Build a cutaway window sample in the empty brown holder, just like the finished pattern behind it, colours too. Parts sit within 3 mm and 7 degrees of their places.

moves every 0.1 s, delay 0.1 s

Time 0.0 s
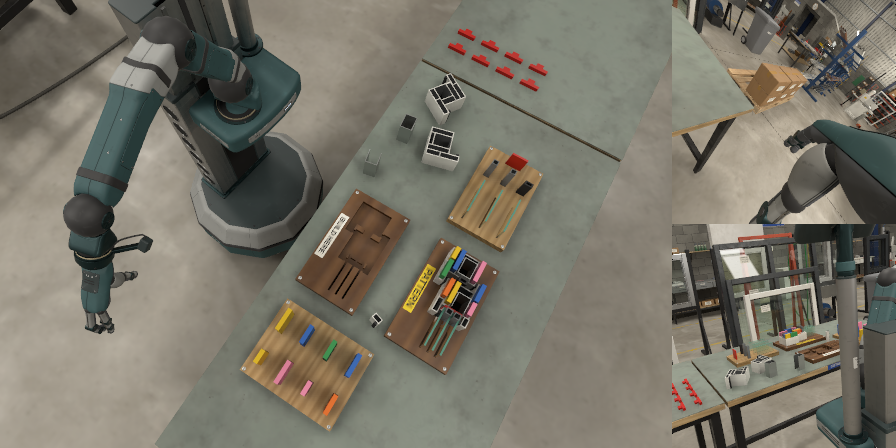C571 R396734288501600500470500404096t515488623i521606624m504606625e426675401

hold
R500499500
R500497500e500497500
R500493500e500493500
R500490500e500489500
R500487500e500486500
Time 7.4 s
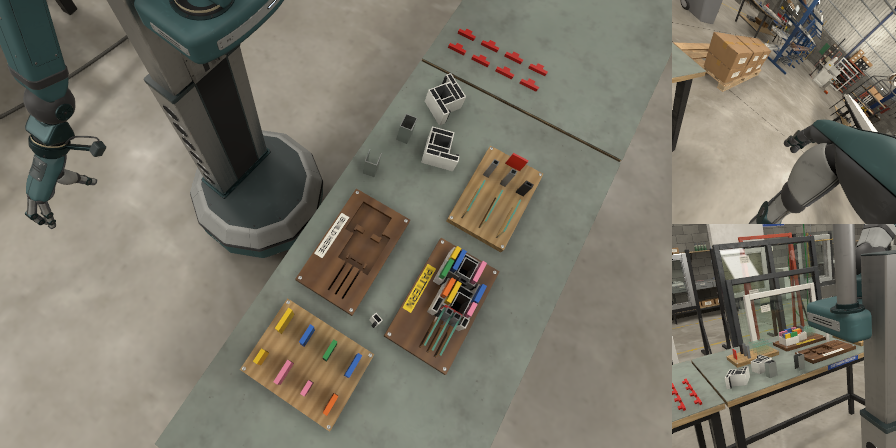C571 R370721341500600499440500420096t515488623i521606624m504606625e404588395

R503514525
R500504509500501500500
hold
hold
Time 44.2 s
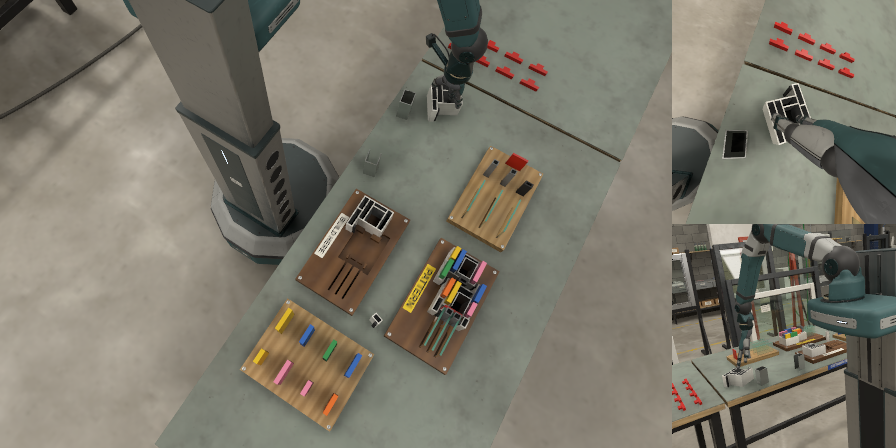C571 R568749420447580471570560538049t569587586i534646594m506658597e530616432

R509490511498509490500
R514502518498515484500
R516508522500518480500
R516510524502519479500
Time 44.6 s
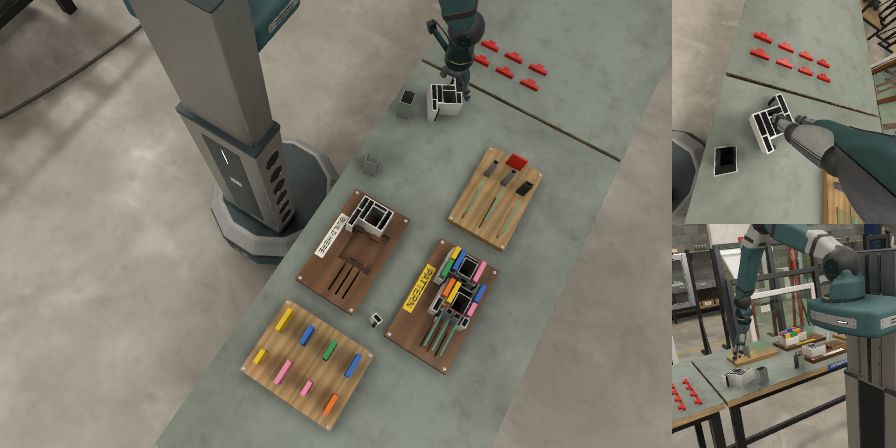C571 R572745424456586476582550527047t569587586i534645595m506654601e527610436

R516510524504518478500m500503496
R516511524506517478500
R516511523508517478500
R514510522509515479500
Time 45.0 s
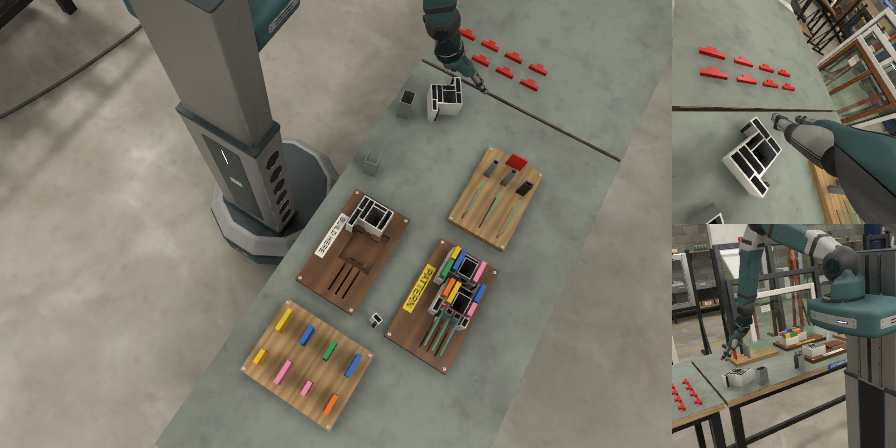C571 R581749435481598490598520503048t569587586i534645595m506655600e529611441

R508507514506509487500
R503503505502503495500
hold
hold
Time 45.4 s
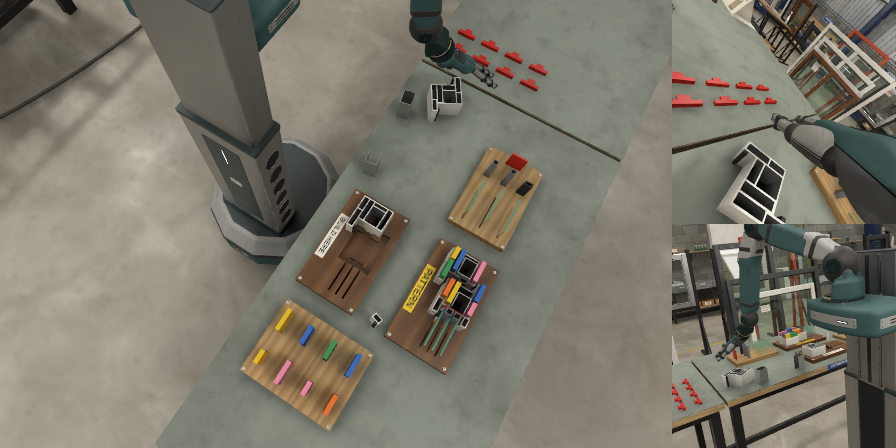C571 R586752441500600500599500489048t569587586i534645595m506656599e531615443

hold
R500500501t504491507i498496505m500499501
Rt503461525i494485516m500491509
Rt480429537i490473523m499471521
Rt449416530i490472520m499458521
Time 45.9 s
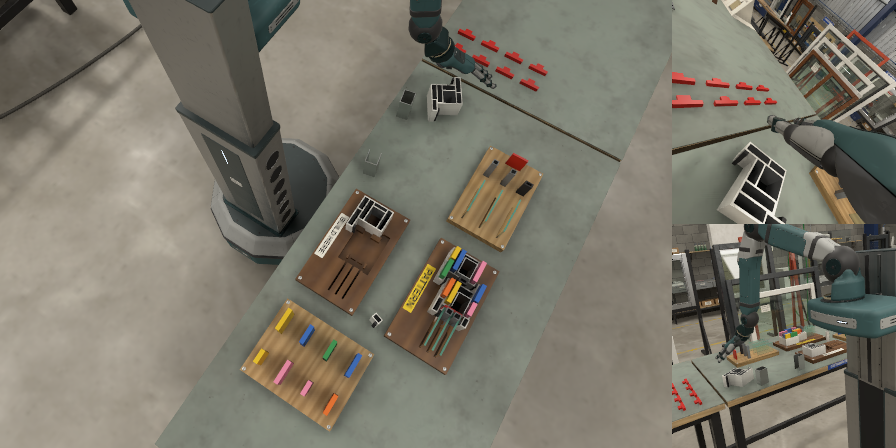C571 R586752441500600500599500490054t573576595i531639602m506652604e531615443

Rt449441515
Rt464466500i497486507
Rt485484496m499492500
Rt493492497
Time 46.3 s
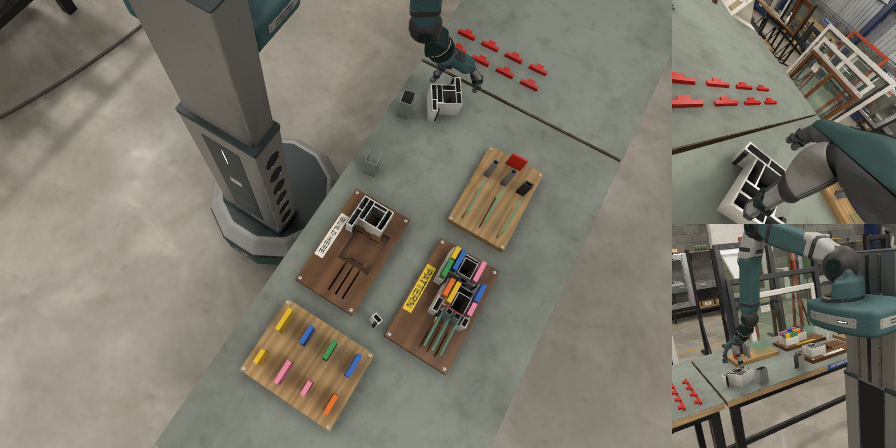C571 R586752441500600500599500490096t522496626i521611622m505611625e531615443

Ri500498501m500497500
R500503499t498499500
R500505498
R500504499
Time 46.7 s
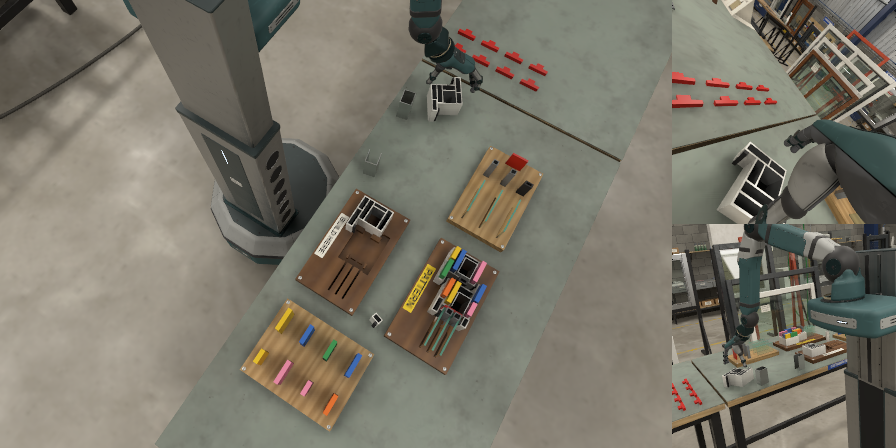C571 R586753441500600500599500490096t516488623i521606624m504606625e532616443

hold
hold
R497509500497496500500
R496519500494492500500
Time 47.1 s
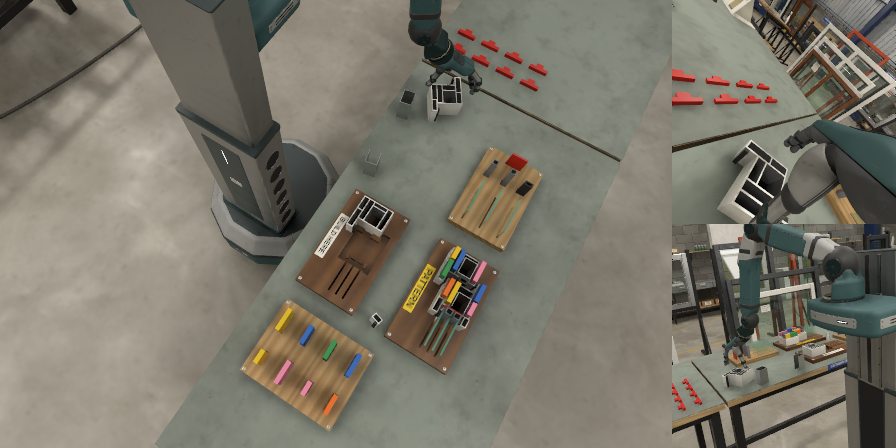C571 R586754441500600500599500490096t515488623i521605624m504606625e532617443

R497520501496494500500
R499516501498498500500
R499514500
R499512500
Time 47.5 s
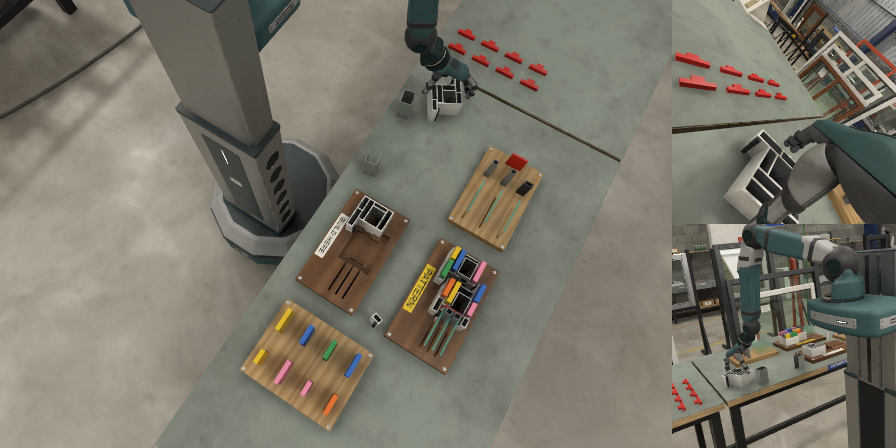C571 R584761441500600494600500498096t515488623i521605624m504606625e535623443

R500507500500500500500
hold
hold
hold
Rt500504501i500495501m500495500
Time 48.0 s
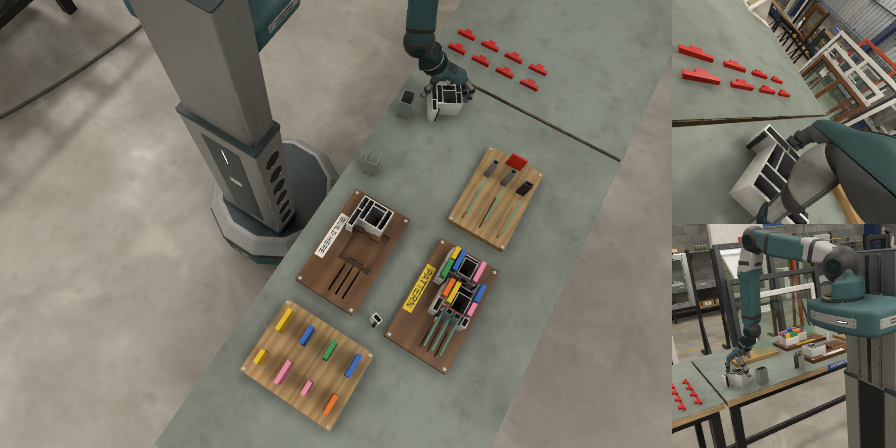C571 R584765440500600494600500498096t515488623i521605624m504606625e536626443

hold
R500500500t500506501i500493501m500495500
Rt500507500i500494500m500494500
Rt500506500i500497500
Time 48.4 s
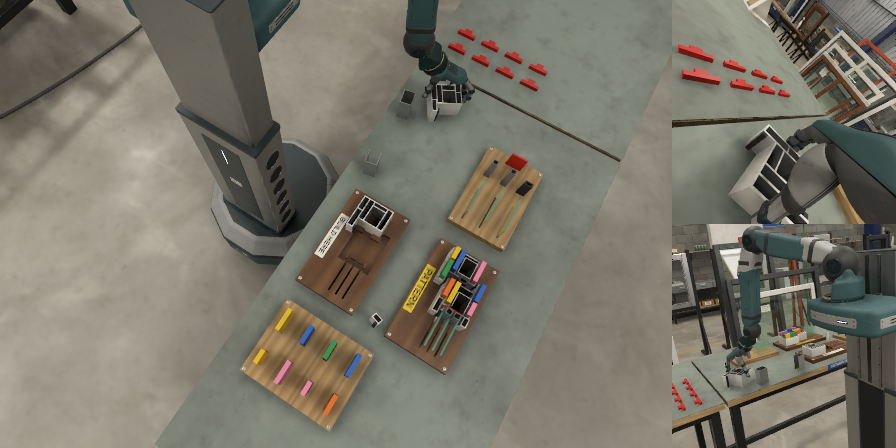C571 R584765440500600494600500498091t515494624i521599626m504601625e536626443

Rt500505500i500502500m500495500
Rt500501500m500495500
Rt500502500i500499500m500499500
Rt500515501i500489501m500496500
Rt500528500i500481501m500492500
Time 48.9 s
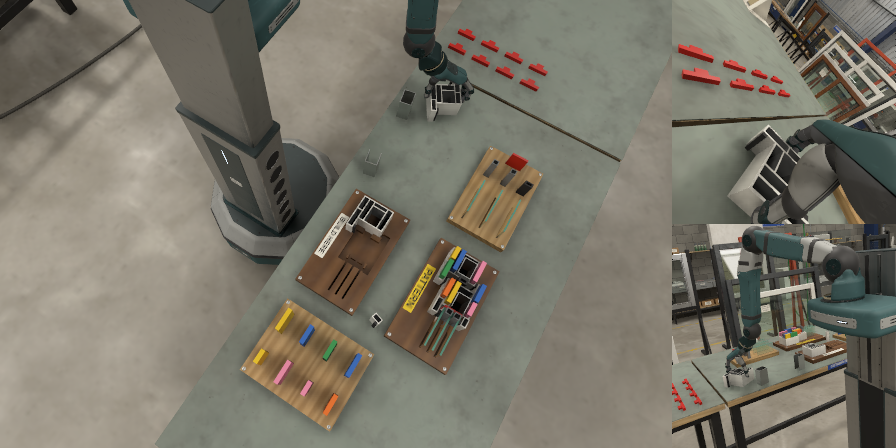C571 R584765440500600494600500498084t516498624i521598626m504596625e536626443

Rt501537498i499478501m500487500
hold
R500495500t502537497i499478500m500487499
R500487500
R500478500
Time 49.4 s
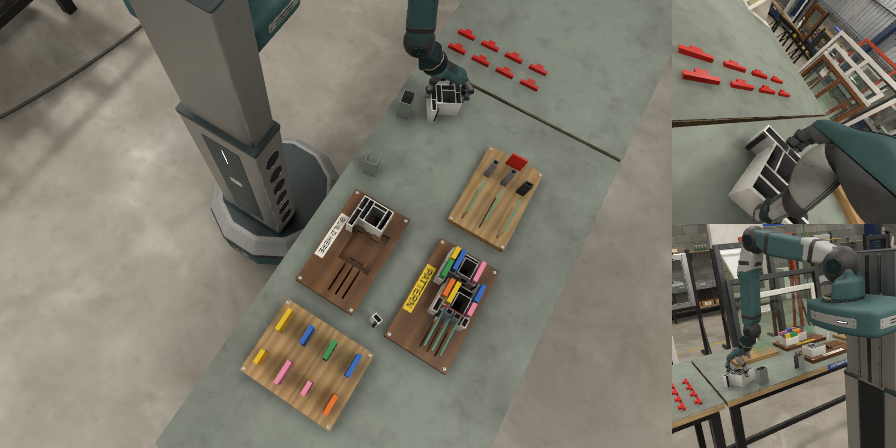C571 R584764440500600494600500498080t515500625i521595626m504596625e536626443

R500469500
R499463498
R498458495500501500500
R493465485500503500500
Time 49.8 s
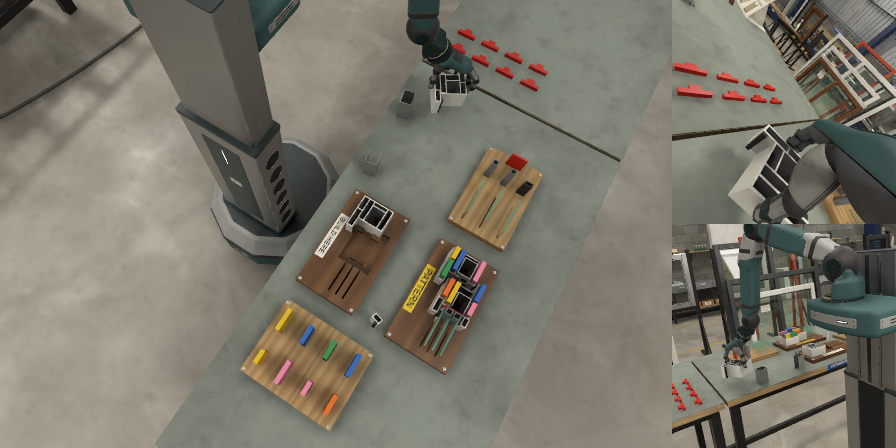C571 R584752440500600494600500498080t515500625i521595625m504596625e531614443

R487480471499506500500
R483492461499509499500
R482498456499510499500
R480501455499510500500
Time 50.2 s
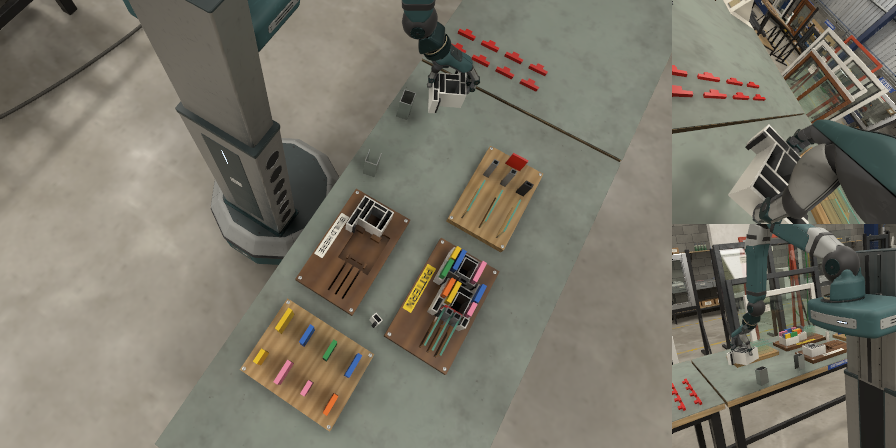C571 R579742429501600493599499489080t515501625i521595625m504596625e524605437

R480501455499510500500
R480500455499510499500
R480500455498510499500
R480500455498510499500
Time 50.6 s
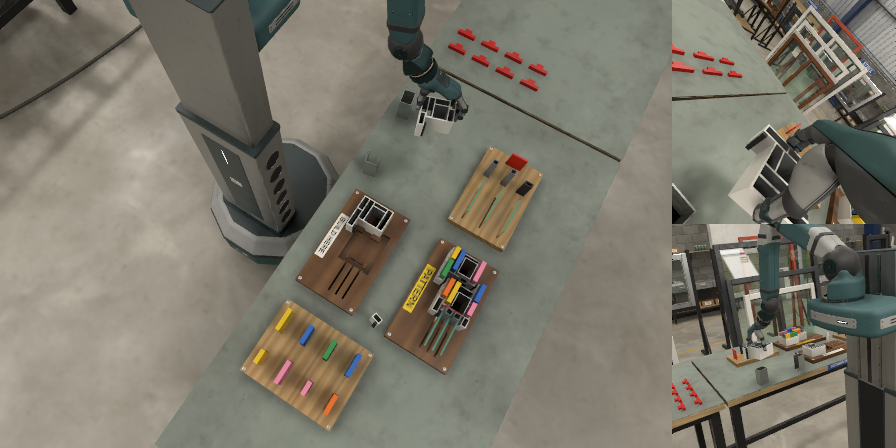C571 R571742410500600492596498474080t515501625i521595625m504596625e521605426

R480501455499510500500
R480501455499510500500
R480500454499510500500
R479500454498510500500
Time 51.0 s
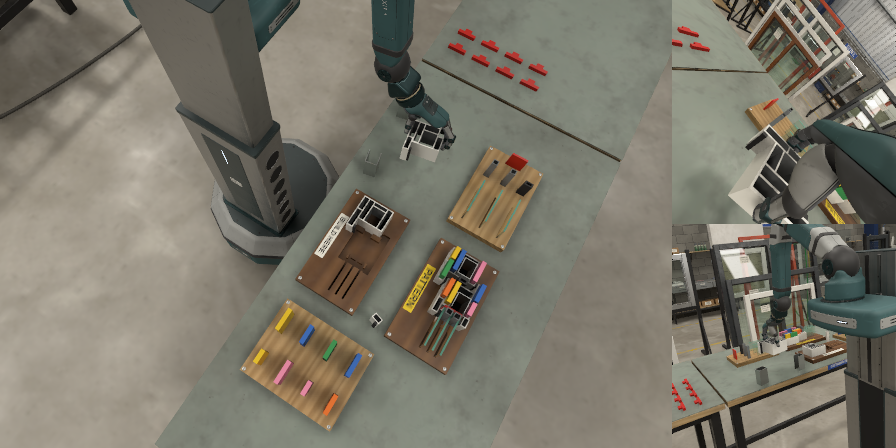C571 R562742392500600490591496459080t515501625i521595625m504596625e516605416

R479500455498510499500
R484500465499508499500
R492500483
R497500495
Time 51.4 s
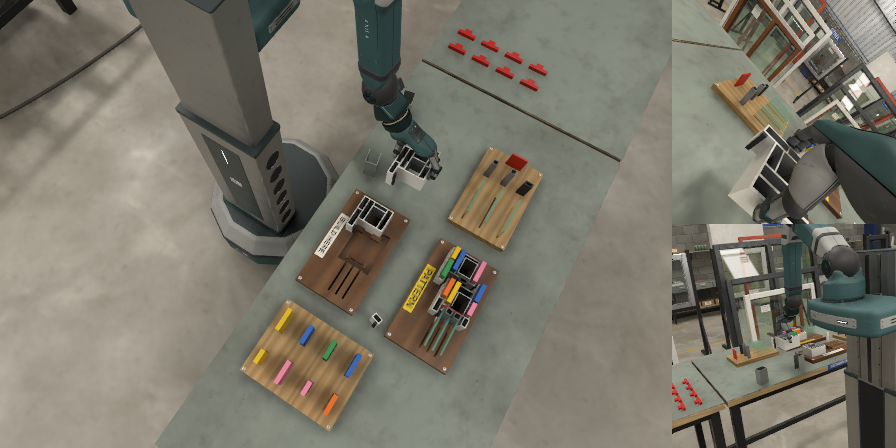C571 R554743374499599489584495447080t515501625i521595625m504596625e511606406

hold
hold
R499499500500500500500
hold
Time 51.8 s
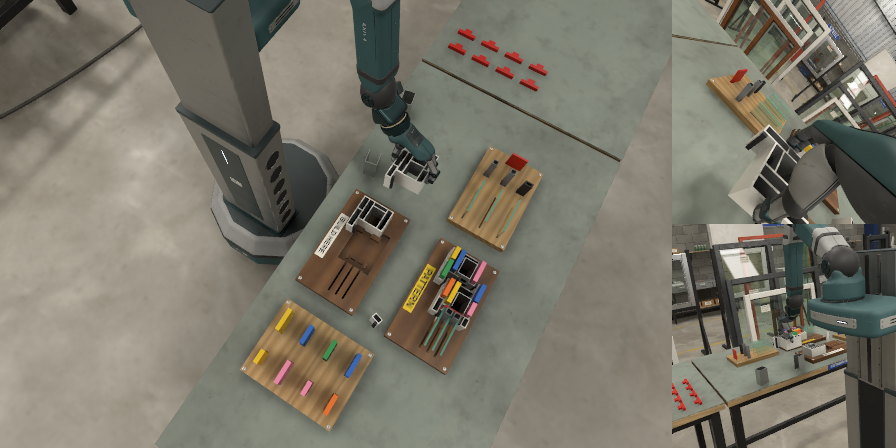C571 R554743373499599488584495446080t515501625i521595625m504596625e510607406

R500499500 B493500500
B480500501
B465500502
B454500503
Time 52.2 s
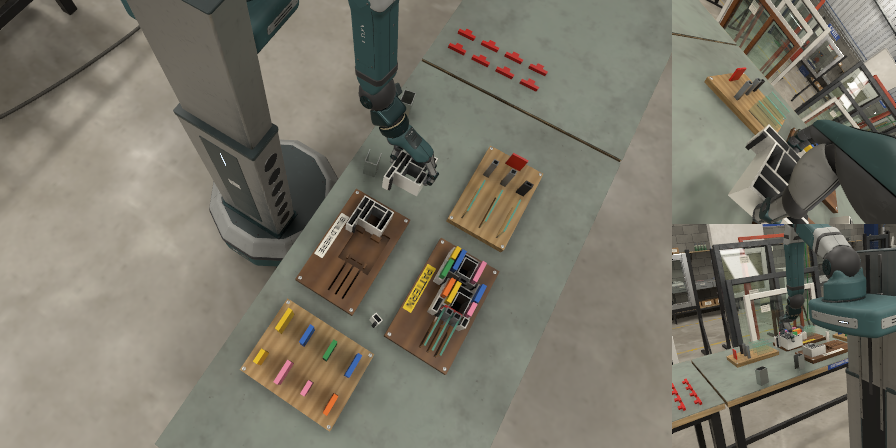C571 R552743370499599488584495446080t515501625i521595625m504596625e508606403

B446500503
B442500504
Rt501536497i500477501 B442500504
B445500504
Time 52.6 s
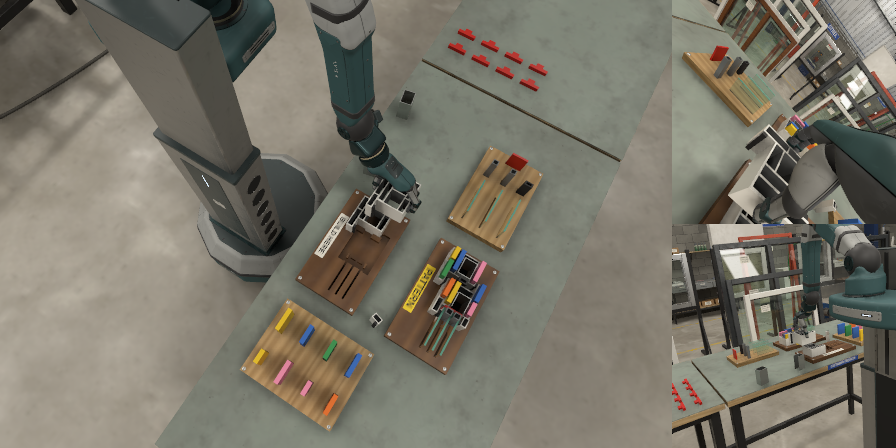C571 R540743351499599488585495447080t515501625i521595625m504596625e496606384

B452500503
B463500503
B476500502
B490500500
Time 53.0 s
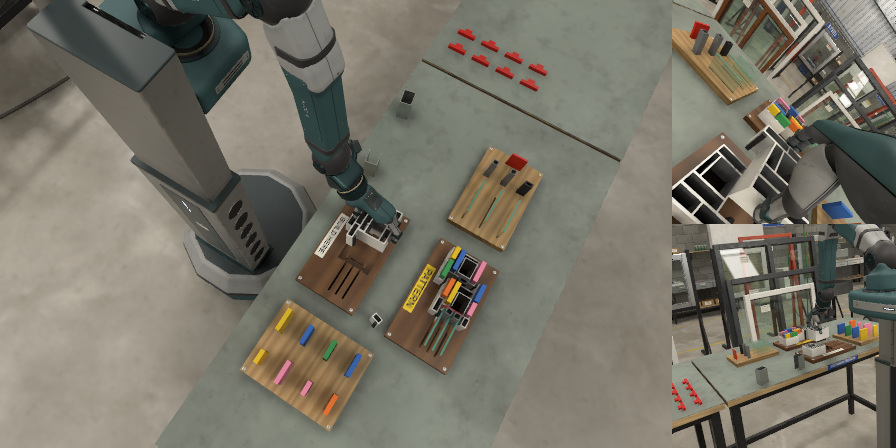C571 R530743334499599489585495448080t515500625i521595626m504596625e486606367

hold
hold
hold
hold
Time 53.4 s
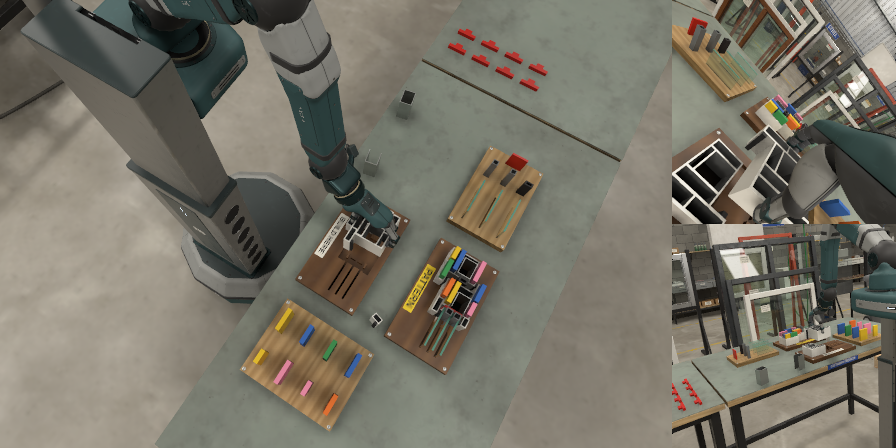C571 R529743333499599488585495448080t515500625i521595626m504596625e485606365

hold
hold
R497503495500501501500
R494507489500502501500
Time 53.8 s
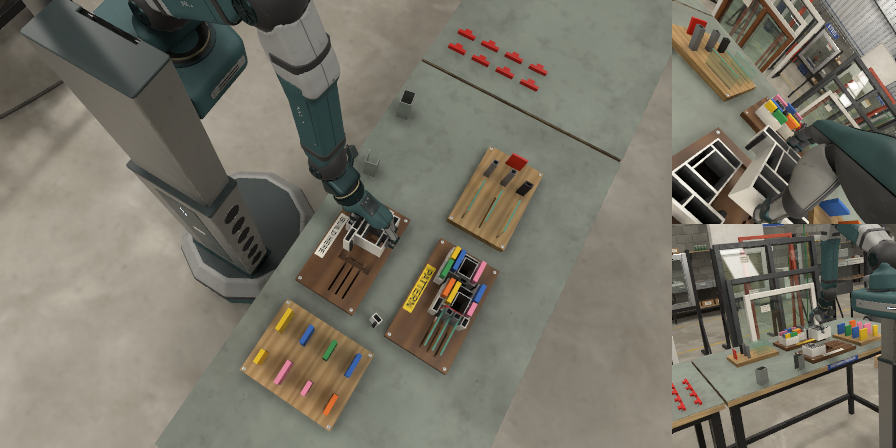C571 R529743332499599488585495448080t515500625i521595626m504596625e485606364

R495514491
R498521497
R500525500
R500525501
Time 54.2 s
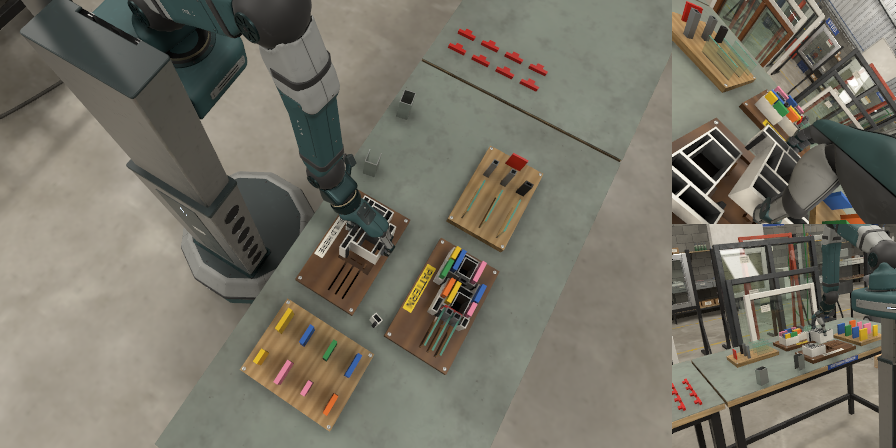C571 R527750329498599488584496446080t515500625i521595626m504596625e487614360

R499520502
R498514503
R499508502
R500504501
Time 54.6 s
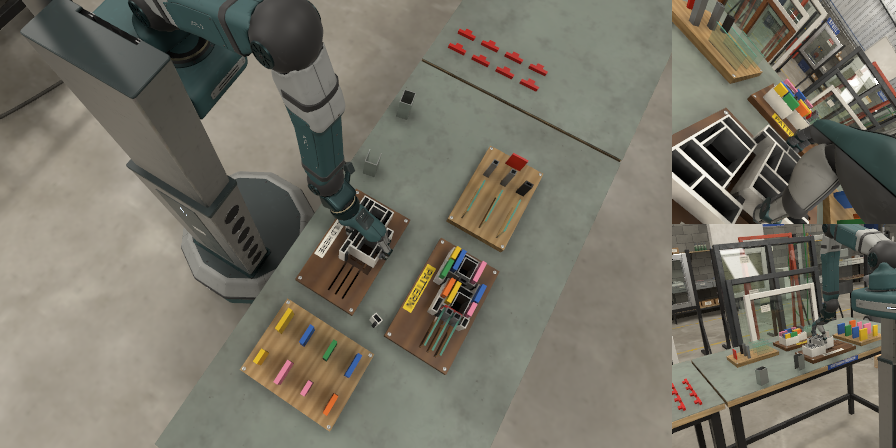C571 R526758330498599489584496446080t515500625i521595626m504596625e489620358

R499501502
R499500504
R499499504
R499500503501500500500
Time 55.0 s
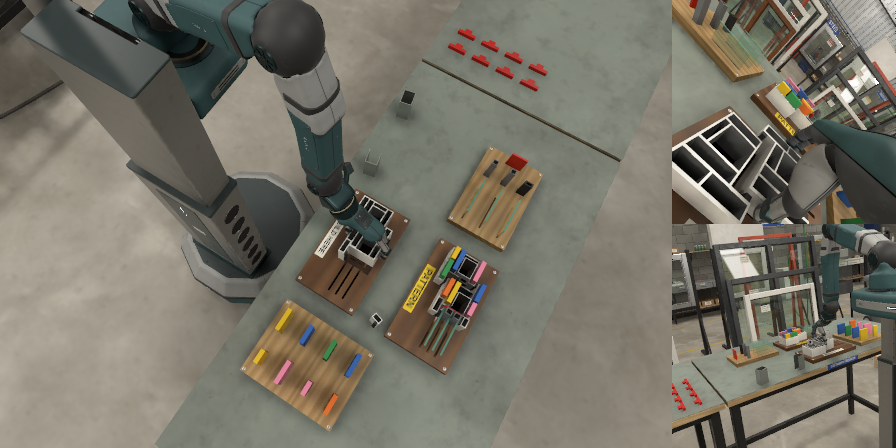C571 R526759331498599489584495446080t515501625i521595626m504596625e490621358

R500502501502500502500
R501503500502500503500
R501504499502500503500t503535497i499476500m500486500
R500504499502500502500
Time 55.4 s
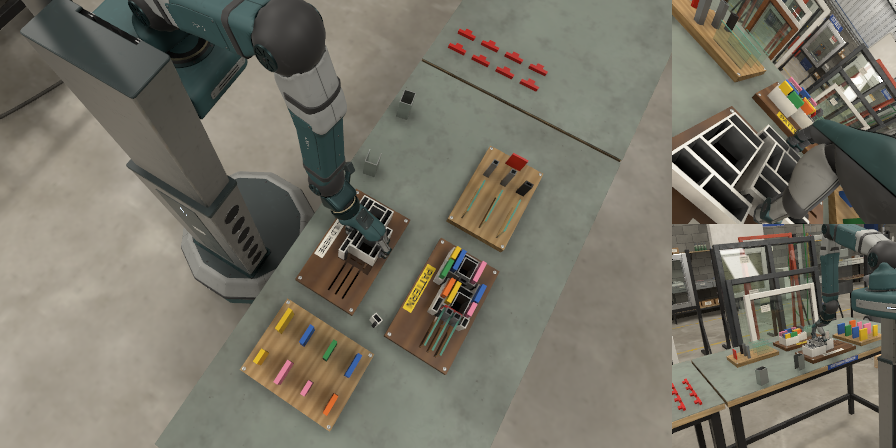C571 R526760331496599491584498446080t514501625i521595626m504596625e490621359

R500502499
hold
R499500500500500500500
hold
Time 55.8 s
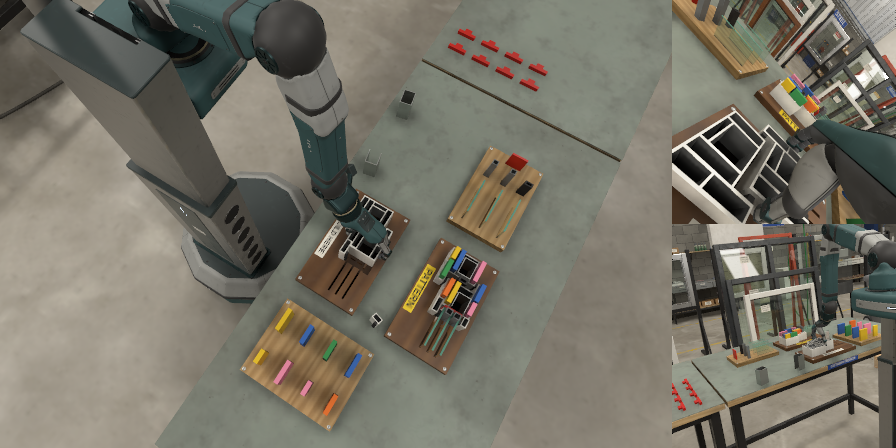C571 R527761331494600492584501446080t515501625i521595626m504596625e490622358

hold
R499501499
R499503498
R499503498
R499503498
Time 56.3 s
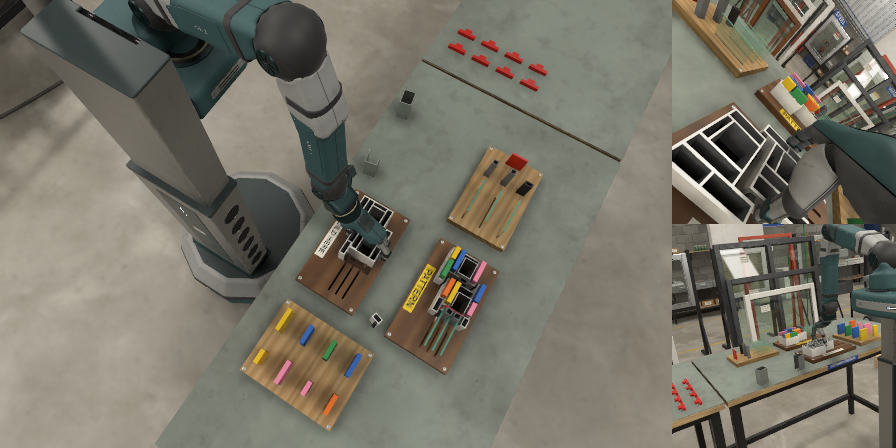C571 R526762330494600492584501446080t515501625i521595626m504596625e490623358

R500502499500500500500
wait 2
R499501499t502527499i499483501m500490500
Rt500509501i500494501m500497500
Rt500499500i500501500m500501500
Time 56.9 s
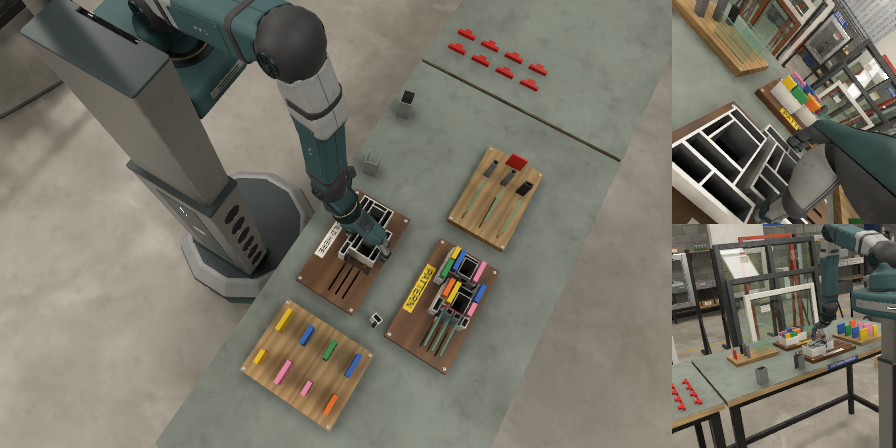C571 R527763330494600492584500446080t516500624i521595626m504595625e490624358

Rt500497500i500503500m500503500
Rt500496500i500503501m500505500
Rt500495500i500503500m500505500
Ri500503500m500502500
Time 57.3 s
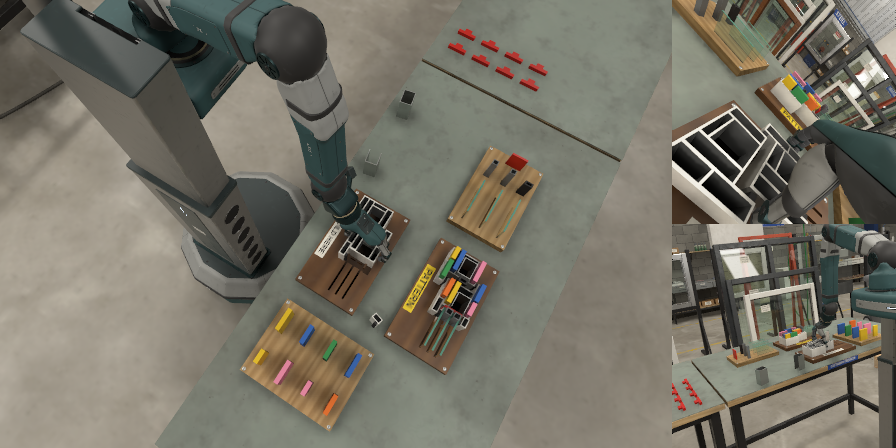C571 R526763330494600492584501446092t515494624i521602626m504601625e490624357

Ri500501500
R499499500
R500493500t500501500
R500485500
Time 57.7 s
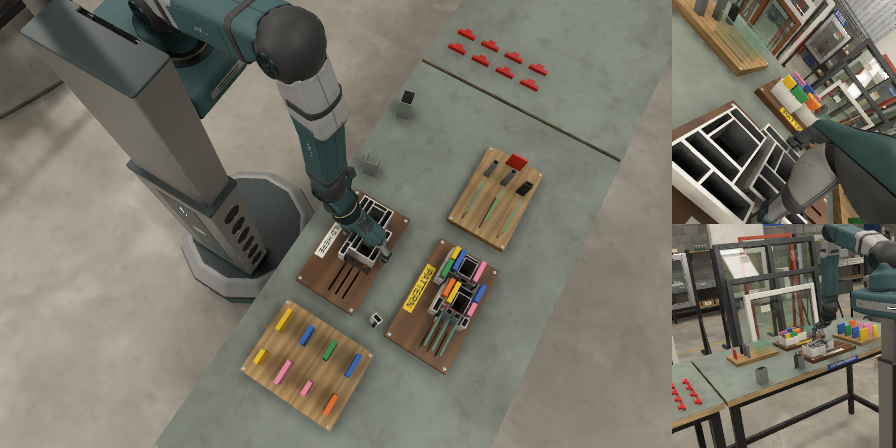C571 R526763330494600492584501446094t515492624i521602625m504601625e490624357

R500480500i500498500
R500479500
R500486501
hold
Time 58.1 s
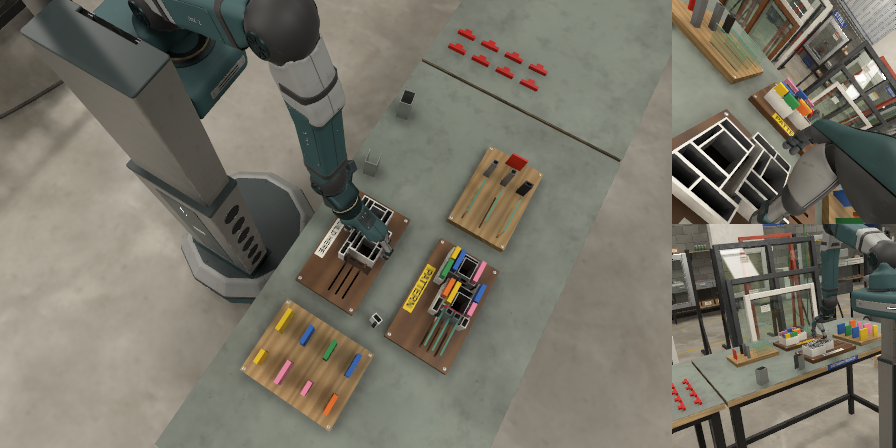C571 R526754330494600492584501446092t516493624i521600625m504601625e488617359

R500500500
hold
hold
Rt499499500i499501500m500493500
Rt499497500i497503500m500472493
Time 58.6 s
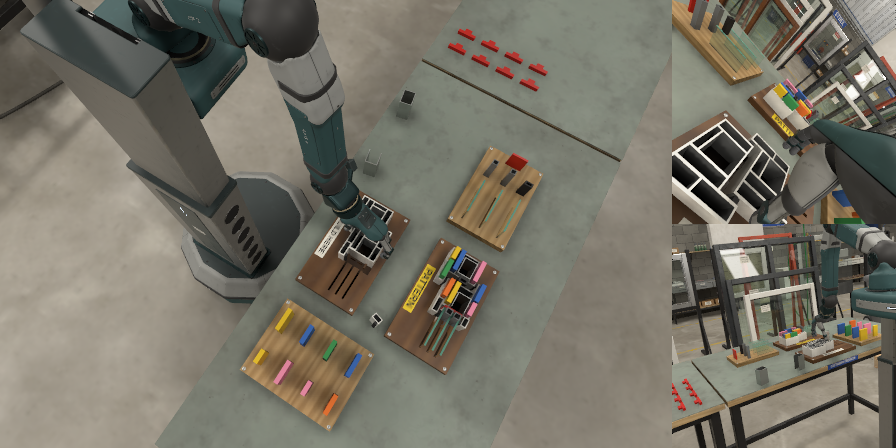C571 R526754330494600492584501446092t516493624i521600625m504601625e487615360

Rt500496499i496504499m501450472
Rt500496499i495503499m502453457
Ri497502499m503474462
Rm501492479
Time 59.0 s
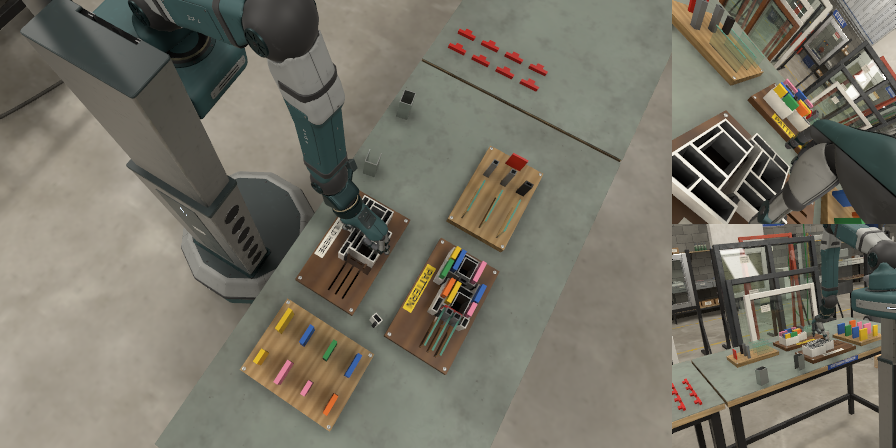C571 R526754330494600492584501446071t515489623i516604624m506547591e487615360

Rm500497492
Rm500499494
R501496500t500505501i499495501
R504480503499498500500t500511501i499489501
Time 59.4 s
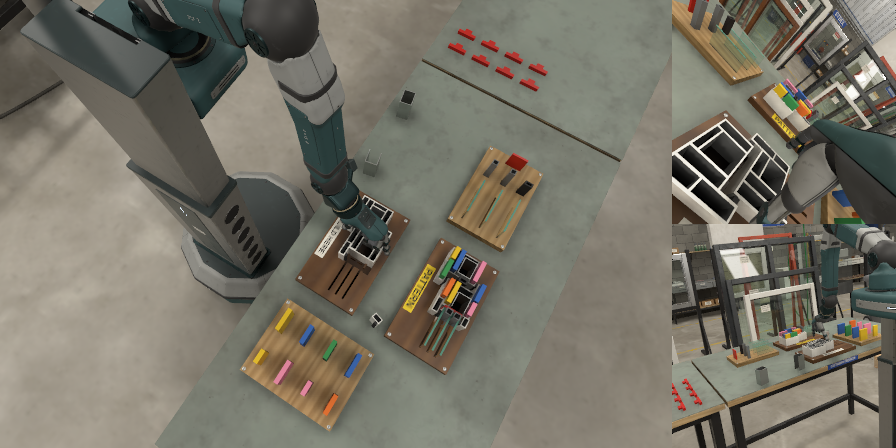C571 R526754330494600492584501446071t515488623i515605624m506543576e487615360

R508465509498495500500t500514501i500487501
R519473521496489501500t500513500i500491500
R531490533495483501500t500512500i500490500
R538500537494481501500t500512500i500489500
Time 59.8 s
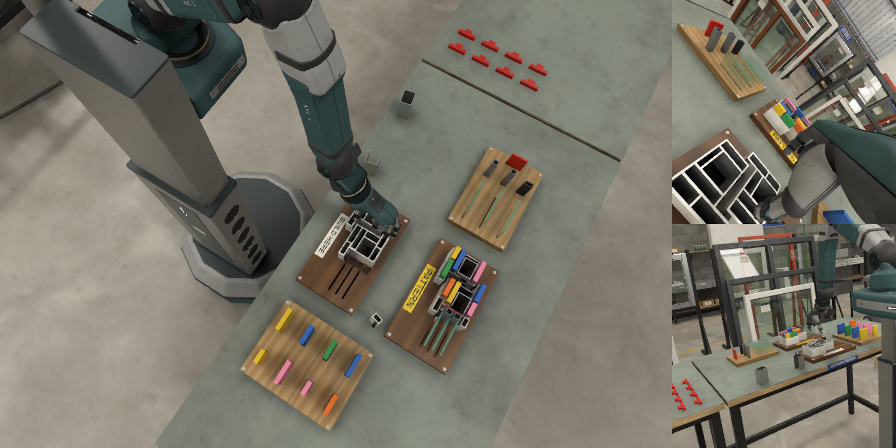C571 R532743336495599487590499457048t515504624i515591626m506543574e486607366

R538501539493481501500t500513500i500490500
R536501540493481500500t500511500i500490500
R536501540493481499500t500501500i500497500
R537501540493482499500t501511498i502486498m500500498
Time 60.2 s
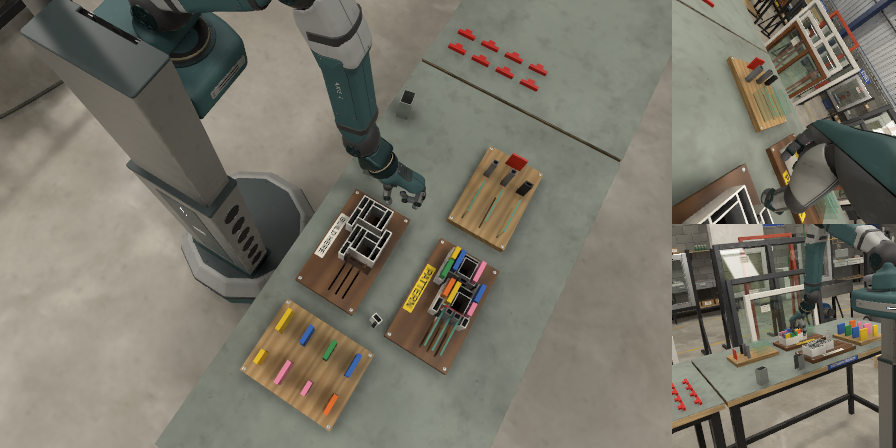C571 R549744352499597476599497485027t515518624i515577626m506543574e494609376

R538501540493482499500t500502500i500495500m500501500
R537501540493483499500t500503500m500500501
R536500540493483498500t500506499i500493499m501500500
R536501540493484498500t500500501i500501500m500500501
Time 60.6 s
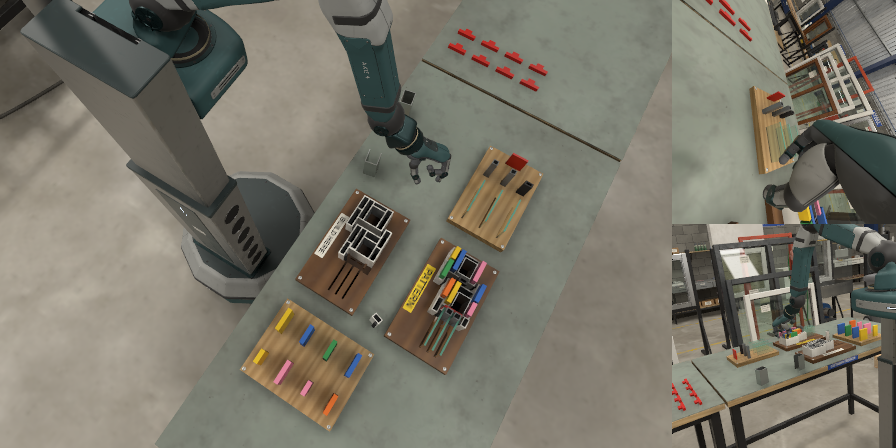C571 R565744368508594466599496513021t515522624i515572626m506543574e500612387

R536501540493484498500t500499500
R536501540493484498500
R536501540493485498500
R535501540493486497500t500499500
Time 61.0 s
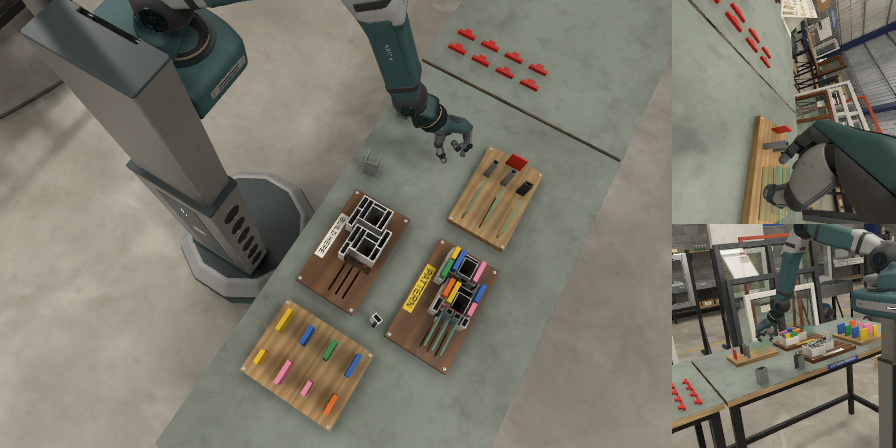C571 R584744386521589458592497539021t515522624i516572626m506544574e507619399

R535500539493486496500
R535501539493486497500
R535501539493487497500
R535501539493487496500
